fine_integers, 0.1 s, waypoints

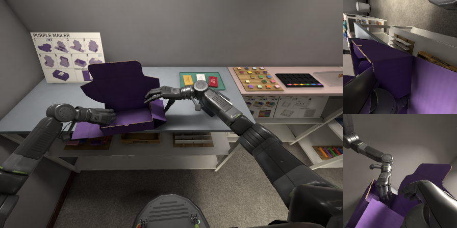R 538 28 881, 0 69 -73, 0 73 69, 96, tips 14 -13 123, 21 100 126, 4 100 126, -13 101 122, -27 97 106. L 544 284 799, 70 5 -71, 20 94 27, 0, tips 17 -43 123, 16 -56 126, 4 -50 123, -12 -51 120, -27 -50 109. Base. Head -5 47. Camera 104 -8 1341, 63 -6 -77, -8 -100 0
53793,2836,88052,59,-29197,-11596,9600,1431,-1267,12279,2118,10035,12551,392,10026,12556,-1289,10085,12194,-2732,9700,10604,54391,28409,79919,3748,23430,2270,0,1708,-4300,12280,1602,-5570,12578,365,-5023,12276,-1160,-5093,12017,-2706,-5007,10890,0,0,0,-820,8133

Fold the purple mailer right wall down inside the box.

53702,4315,88518,98,-29155,-11632,8184,1642,147,12619,2107,9976,12549,397,10047,12555,-1284,10106,12190,-2812,9961,10491,54190,28455,78719,3861,23411,2244,0,1868,-6847,10978,1950,-3760,11871,465,-4704,12150,-1171,-5150,12021,-2721,-5170,10841,-2,-3,-2,-820,8133
